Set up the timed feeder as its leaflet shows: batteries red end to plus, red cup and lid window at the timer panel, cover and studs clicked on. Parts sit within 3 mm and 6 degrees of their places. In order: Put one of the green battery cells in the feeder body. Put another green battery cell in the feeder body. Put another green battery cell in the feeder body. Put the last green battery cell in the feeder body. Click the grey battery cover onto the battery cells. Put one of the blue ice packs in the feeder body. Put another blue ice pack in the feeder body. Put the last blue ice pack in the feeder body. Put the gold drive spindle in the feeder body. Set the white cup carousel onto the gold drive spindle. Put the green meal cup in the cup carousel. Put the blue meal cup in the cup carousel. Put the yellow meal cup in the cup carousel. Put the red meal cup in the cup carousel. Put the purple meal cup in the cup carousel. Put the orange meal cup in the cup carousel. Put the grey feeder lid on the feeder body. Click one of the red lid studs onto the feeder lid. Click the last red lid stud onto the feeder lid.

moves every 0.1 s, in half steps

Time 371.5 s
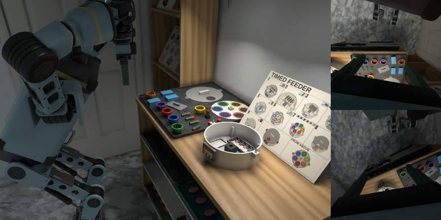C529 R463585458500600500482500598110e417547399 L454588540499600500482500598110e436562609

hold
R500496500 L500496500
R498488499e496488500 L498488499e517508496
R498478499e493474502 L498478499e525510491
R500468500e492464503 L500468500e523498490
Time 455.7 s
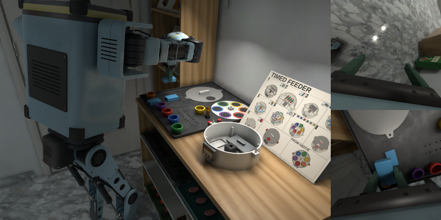C529 R503635587501600501530500405041e527575515 L348755529450576459414459529110e364637557

R534484404497526501500e575500420
R537494401500528500500e567502412
R536504398498530499500e559504409
R533502399497530501500e550502410
R534504397497530501500e546502406
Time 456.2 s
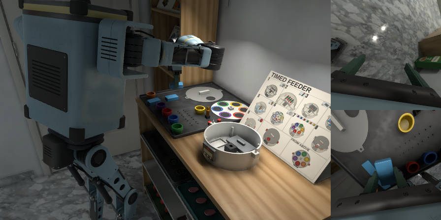C529 R513634560500600501504500400041e544576492 L348755529450576459414459529110e364637557

R536502398500528500500e539498401
R536504398498528499500e533496399
R536504398498530499500e525494398
R535504400497528501500e520492396
R535500400500528500500e513486391
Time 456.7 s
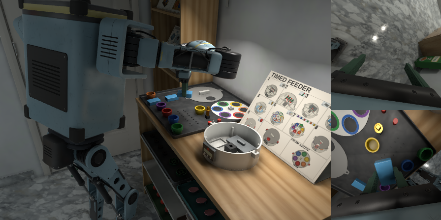C529 R523635533500600500477500403041e553574464 L348755529450576459414459529110e364637557

R534502397500528500500
R535502400498528499500
R535502400498528499500
R535500400500528500500
R534502397500528500500
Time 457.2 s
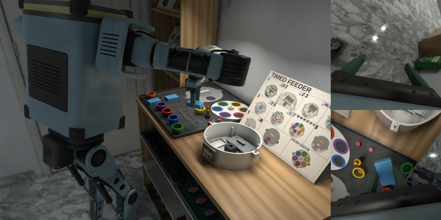C529 R532635505501600501452501412041e551569433 L348755529450576459414459529110e364637557

R533502399500528500500
R535500400498528499500
R535500400498528499500
R533500399500528500500
R533500399500528500500
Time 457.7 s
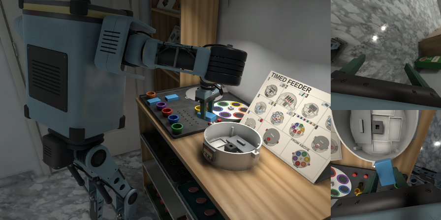C529 R542636478500600501430501428041e539557406 L348755529450576459414459529110e364637557

R535500400498528499500e439460426
R534502402498528499500e439468437
R532506407500526500500
R525514420500522500500
R518528445498514499500
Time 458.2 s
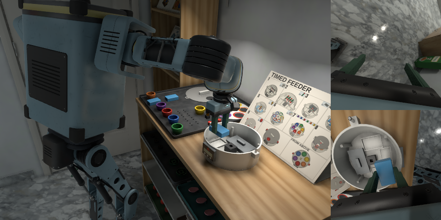C529 R550639454500600500415500447041e523548391 L348755529450576459414459529110e364637556

R512544470498508499500
R506558490
R501566498
R500562500
R501552498
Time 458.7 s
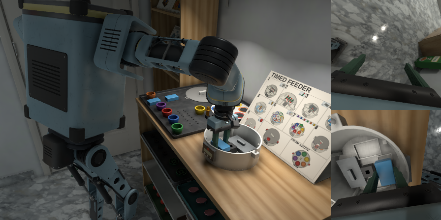C529 R551655452500600500414500448041e528550395 L348755529450576459414459529110e364637556

R500536500
R498520499
R498510499
hold
hold
R502500501
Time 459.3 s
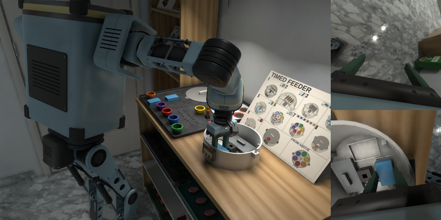C529 R551659452500600500414500449041e531552397 L348755529450576459414459529110e364637556

hold
hold
hold
R499502497502500501500
R497506497504500501500
R499508497504500501500
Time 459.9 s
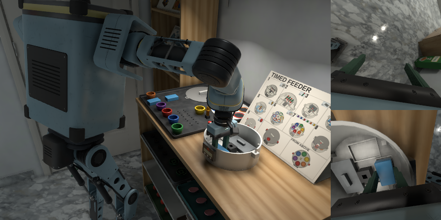C529 R551660452499600501414500449041e531552397 L348755529450576459414459529110e364637556

R500508500
R498508499
R498510499
R500512500
R500510500
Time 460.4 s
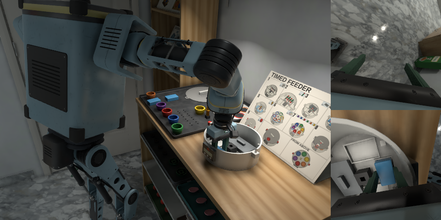C529 R551662452499600502414500449041e532553398 L348755529450576459414459529110e364637556

R502506501
hold
R500500500
hold
R500500500500500500510
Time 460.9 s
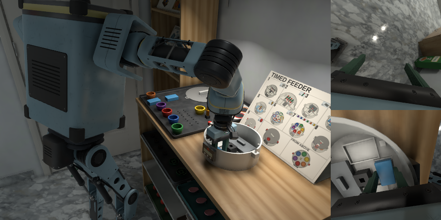C529 R551663452499600502414500449042e532553399 L348755529450576459414459529110e364637556

R500500500500500500503
R500498500
R500482500e489496489
R500460500e478490479
R500434500e467480470
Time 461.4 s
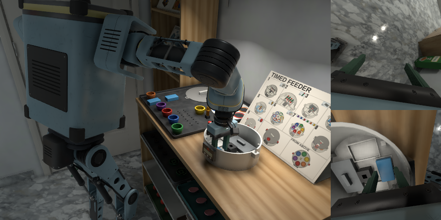C529 R551657452499600502414500449044e530552396 L348755529450576459414459529110e364637556

R499414504
R493406519499494502500
R489408539499488502500
R481432565500482500500
R472460588500474500503
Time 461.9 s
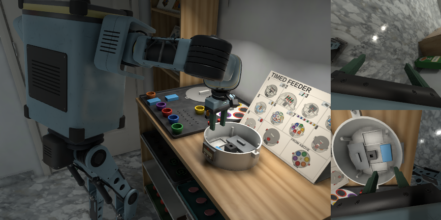C529 R547635462500600502420501440044e525548392 L348755529450576459414459529110e364637557

R467482601499470502500
R466498603499468502500
R466504603500468500500
R466506603500468500500
R464506602502468501500
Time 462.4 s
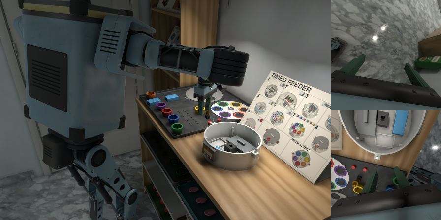C529 R538634489499600501442500418047e542559411 L348755529450576459414459529110e364637557

R464506602502468501503
R464504602500468500500e544540607
R466504603500470500500
R466504603500470500500
R464506602500468500500
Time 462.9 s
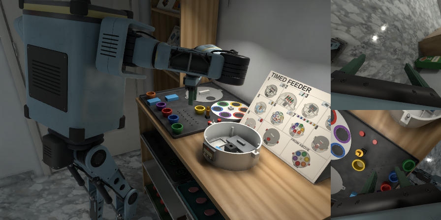C529 R528635516499600500469500405050e552571440 L348755529450576459414459529110e364637557

R466504603500468500500
R467504601502468501500
R465504600502468501503
R465504600500468500500e483510607
R465504600501470498500e478504605
